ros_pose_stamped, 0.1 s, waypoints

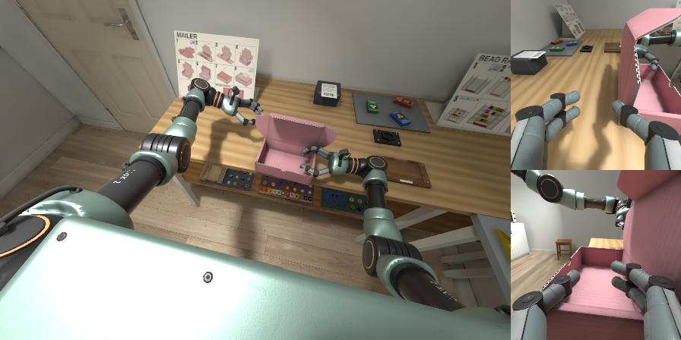R 546 -79 76, 0 100 -7, 99 1 11, 42, tips 0 -30 146, 12 28 147, -12 29 147. L 679 137 129, 11 -91 -40, -99 -9 -8, 42, tips 0 30 146, 12 -29 147, -12 -29 147. Base. Head 13 57. Camera 118 16 619, 53 12 -84, 22 -97 0
right_pose: {position: {x: 0.5462, y: -0.0786, z: 0.0756}, orientation: {x: -0.487, y: -0.546, z: -0.507, w: 0.455}}
right_gripper: {position: 0.0415}
right_thumb: {thumb_x: 0.0000, thumb_y: -0.0299, thumb_z: 0.1456}
right_index: {index_x: 0.0115, index_y: 0.0285, index_z: 0.1468}
right_middle: {middle_x: -0.0115, middle_y: 0.0290, middle_z: 0.1466}
left_pose: {position: {x: 0.6791, y: 0.1375, z: 0.1293}, orientation: {x: 0.604, y: -0.581, z: 0.425, w: 0.343}}
left_gripper: {position: 0.0416}
left_thumb: {thumb_x: 0.0000, thumb_y: 0.0297, thumb_z: 0.1456}
left_index: {index_x: 0.0115, index_y: -0.0291, index_z: 0.1469}
left_middle: {middle_x: -0.0115, middle_y: -0.0289, middle_z: 0.1467}
base: {forward: 0.0000, left: 0.0000, turn_left: 0.000}
head: {pan: 0.226, tilt: 1.000}

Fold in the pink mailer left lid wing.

right_pose: {position: {x: 0.5437, y: -0.0795, z: 0.0619}, orientation: {x: -0.480, y: -0.544, z: -0.514, w: 0.458}}
right_gripper: {position: 0.0413}
right_thumb: {thumb_x: 0.0000, thumb_y: -0.0294, thumb_z: 0.1456}
right_index: {index_x: 0.0115, index_y: 0.0284, index_z: 0.1467}
right_middle: {middle_x: -0.0115, middle_y: 0.0283, middle_z: 0.1463}
left_pose: {position: {x: 0.6823, y: 0.1356, z: 0.1272}, orientation: {x: 0.609, y: -0.576, z: 0.422, w: 0.344}}
left_gripper: {position: 0.0423}
left_thumb: {thumb_x: 0.0000, thumb_y: 0.0304, thumb_z: 0.1460}
left_index: {index_x: 0.0115, index_y: -0.0293, index_z: 0.1470}
left_middle: {middle_x: -0.0115, middle_y: -0.0290, middle_z: 0.1467}
base: {forward: 0.0005, left: 0.0000, turn_left: 0.000}
